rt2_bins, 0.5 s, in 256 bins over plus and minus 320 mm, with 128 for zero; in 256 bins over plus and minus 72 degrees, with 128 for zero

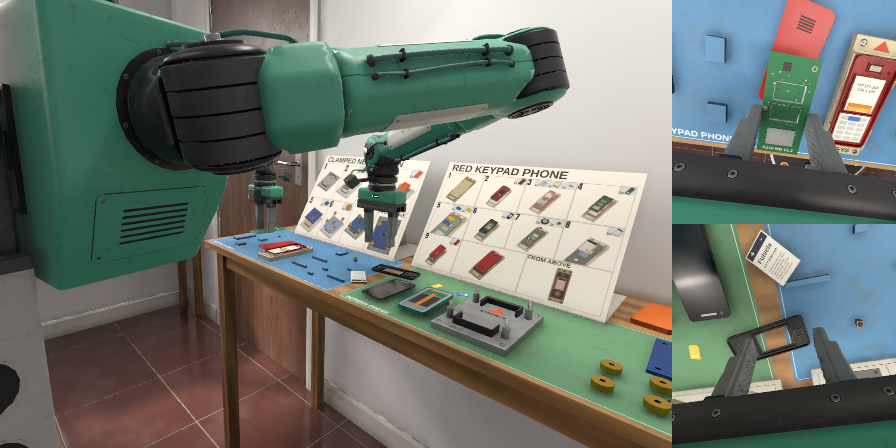R 583 -164 84, 0 0 -100, 18 98 0, 56. L 565 201 64, -1 0 -100, -19 -98 0, 43. Base. Camera -192 -579 305, 80 56 -21, 58 -82 3

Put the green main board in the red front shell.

0 128 128 128 128 128 128 126 125 109 119 128 128 129 163 128 128 128
